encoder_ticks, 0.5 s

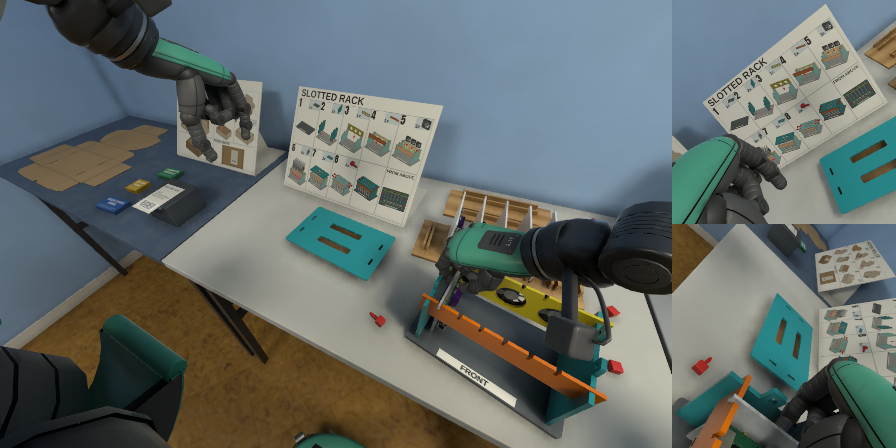R joints 75 48 -74 123 72 -55 -6, 422 -3 925, 17 4 -98, 23 97 8, 2, tips 15 34 124, 16 59 124, 7 44 69, -10 41 60, -22 40 54. L joints 109 100 -66 130 93 -86 30, 375 358 1125, -1 0 -100, -100 1 1, 36, tips 15 -12 125, 15 -82 125, 6 -44 74, -10 -40 66, -21 -39 59. Torso joints 233. Base. Head 28 37. Camera 136 40 1288, 62 37 -69, 46 -88 -6
2905,2592,1209,3451,2864,1420,1983,2,15,34,124,16,59,124,7,44,69,-10,41,60,-22,40,54,3289,3188,1301,3522,3106,1064,2390,36,15,-12,125,15,-82,125,6,-44,74,-10,-40,66,-21,-39,59,233,0,0,2048,2365,2466

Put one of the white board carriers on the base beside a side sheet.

2829,2676,1223,3480,2882,1609,1920,6,15,33,124,15,66,126,7,44,72,-10,41,65,-22,40,59,3287,3190,1299,3522,3106,1067,2388,36,15,-12,125,15,-81,125,6,-44,74,-10,-40,66,-21,-40,59,234,0,0,2048,2365,2466
